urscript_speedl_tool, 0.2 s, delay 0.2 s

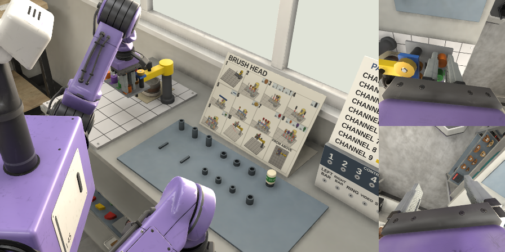R -4 668 402, 0 100 0, 3 0 100, 94. L -215 792 1254, 0 100 1, -74 1 -67, 20. Base. Camera 1001, 0 61 79, 100 0 0

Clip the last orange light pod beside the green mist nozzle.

speedl(in_tool([0.000, 0.000, 0.000, 0.00, 0.00, 0.00]), a=5) # right
rq_move(0) # right
speedl(in_tool([-0.001, 0.000, 0.015, -0.03, 0.03, 0.01]), a=5) # left
rq_move(164) # left
set_base([0.000, 0.000, 0.00])
